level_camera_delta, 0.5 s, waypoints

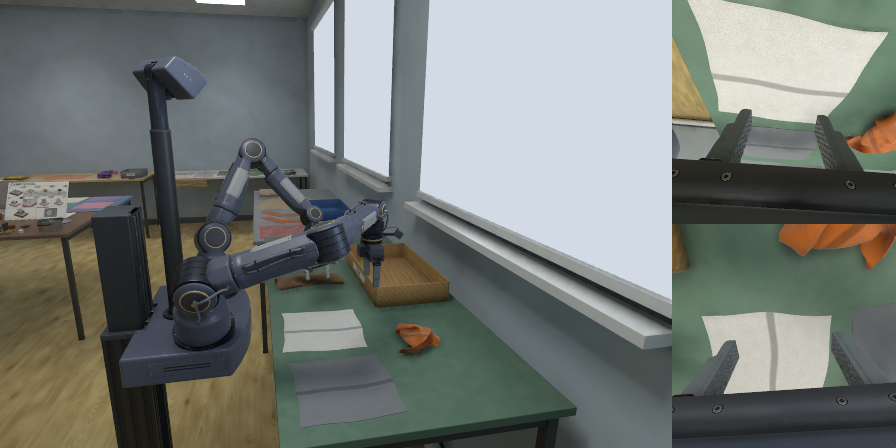R 114 496 1231, 0 100 0, 22 0 -98, 90. L -65 537 1346, 12 85 -51, 98 0 22, 61. Base. Camera 688, 0 25 97, 100 0 0

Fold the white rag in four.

R500500499500500500500 L500500499500500500500 B510426502
